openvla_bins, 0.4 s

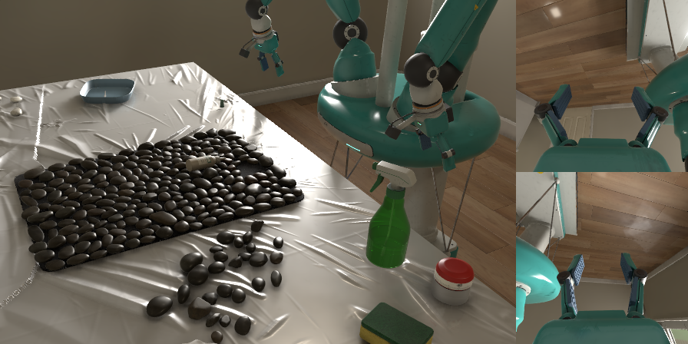R 49 -351 1907, 23 71 67, -68 -37 63, 62. L 417 -31 1295, 32 78 53, -23 -48 85, 96. Camera 1404, 2 -87 -49

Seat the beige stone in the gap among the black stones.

128 145 137 128 128 128 165 128 144 137 128 128 128 255
